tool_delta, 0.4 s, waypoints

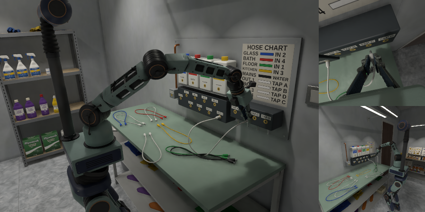R 422 440 1037, 41 87 26, 52 1 -86, 14. Base. Camera 700, -2 32 95, 100 6 0

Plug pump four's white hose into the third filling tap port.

R506500501500500500493 B500500500
